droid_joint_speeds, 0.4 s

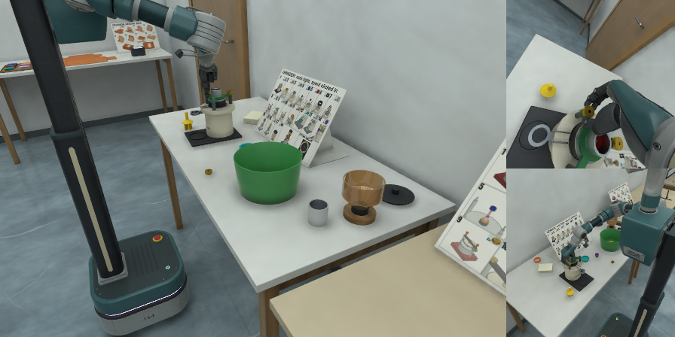R joints 67 24 -97 98 60 -42 10, 456 110 940, -1 -2 -100, 33 94 -2, 17, tips 14 31 124, 24 63 126, 5 64 125, -10 42 56, -22 42 51. Torso joints 844. Base. Camera 29 -1288 1333, 36 80 -48, 90 -43 -4

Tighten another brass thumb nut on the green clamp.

[-0.51, -0.22, 0.38, 0.27, -1.44, -1.24, 2.06, 0.97, 0.000, 0.000, 0.000, 0.000, 0.000, 0.000, 0.000, 0.000, 0.000, 0.000, 0.000, 0.000, 0.000, 0.000, 0.000, 0.000, 0.000, 0.000, 0.000]
